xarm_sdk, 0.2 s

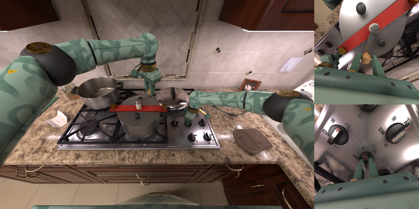R 513 -201 35, 0 0 -100, -86 51 0, 13. L 545 38 262, -1 0 -100, 75 66 -1, 31. Base. Head 0 45. Camera 111 1 597, 71 0 -71, 0 -100 0
right.set_servo_cartesian([512.5, -201.5, 35.2, 179.9, 0.3, -120.7])
right.set_gripper_position(99)
left.set_servo_cartesian([545.2, 38.2, 262.3, -179.6, -0.3, 131.4])
left.set_gripper_position(241)
base.move(0.0, 0.0, 0.0)
head.move(0.1, 44.9)

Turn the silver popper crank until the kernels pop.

right.set_servo_cartesian([514.2, -204.2, 35.7, 179.9, 0.1, -120.9])
right.set_gripper_position(0)
left.set_servo_cartesian([566.7, 66.3, 262.8, -179.9, 0.0, 156.9])
left.set_gripper_position(240)
base.move(0.0, 0.1, 0.0)
